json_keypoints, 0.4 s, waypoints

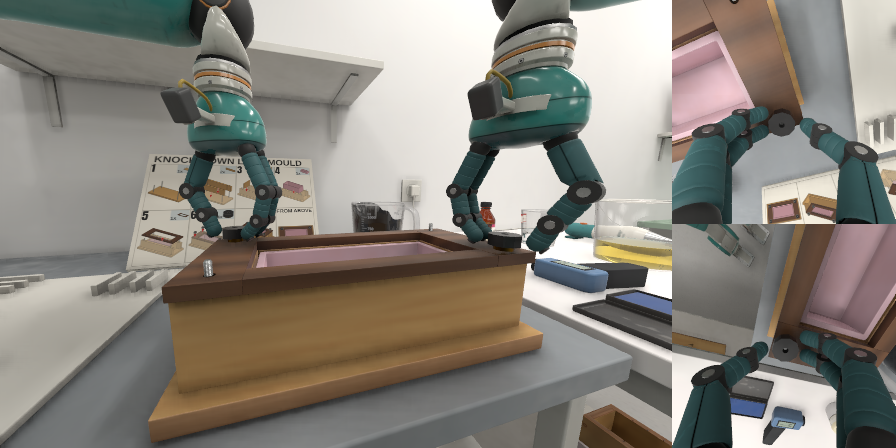R 448 -141 130, 1 1 -100, 75 66 2, 35, tips 0 -26 146, 12 25 146, -12 25 147. L 457 171 129, 0 0 -100, 1 100 0, 34, tips 0 27 145, 12 -25 147, -12 -25 147. Base. Head 7 9. Camera 196 11 173, 98 11 -15, 12 -99 0
{"right": {"points": [446.2, -142.3, 249.5, 427.3, -159.3, 129.1, 468.4, -123.5, 129.9], "thumb": [0.0, -26.3, 145.8], "index": [11.5, 25.4, 146.4], "middle": [-11.5, 25.2, 146.7]}, "left": {"points": [457.1, 170.7, 249.0, 457.0, 198.0, 129.1, 456.2, 143.7, 129.0], "thumb": [0.0, 26.5, 145.1], "index": [11.5, -25.2, 146.7], "middle": [-11.5, -24.7, 146.8]}, "base": [0.0, 0.0, 0.000], "head": [0.116, 0.150]}

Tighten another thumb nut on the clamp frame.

{"right": {"points": [446.2, -142.3, 249.5, 437.1, -150.7, 129.3, 458.6, -132.0, 129.8], "thumb": [0.0, -16.0, 144.9], "index": [11.5, 17.6, 146.1], "middle": [-11.5, 17.0, 146.4]}, "left": {"points": [457.1, 170.7, 248.9, 456.9, 191.5, 128.9, 456.2, 150.3, 128.9], "thumb": [0.0, 19.0, 145.2], "index": [11.5, -18.1, 146.5], "middle": [-11.5, -15.6, 146.5]}, "base": [-0.1, 0.0, 0.000], "head": [0.114, 0.150]}
